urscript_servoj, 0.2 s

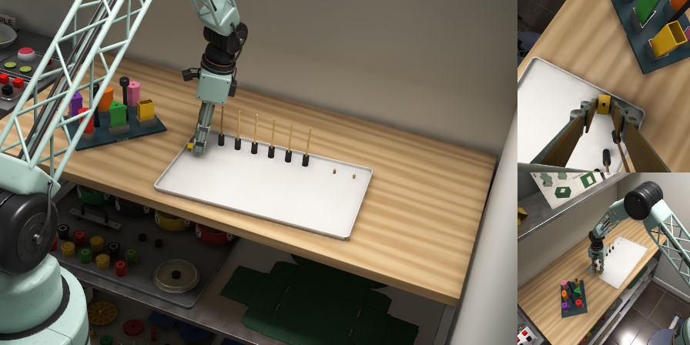R joints 1 49 96 14 40 -127, 832 33 883, -7 16 -98, 91 40 0, 38. Torso joints 151. Base. Camera -692 -732 1987, 76 29 -57, 40 -91 7
servoj([0.0255, 0.8500, 1.6769, 0.2472, 0.7054, -2.2079])
rq_move(200)
set_torso([0.151])
set_base([0.000, 0.000, 0.0000])

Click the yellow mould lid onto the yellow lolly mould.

servoj([0.0255, 0.8505, 1.6760, 0.2472, 0.7063, -2.2079])
rq_move(255)
set_base([0.000, 0.000, 0.0001])
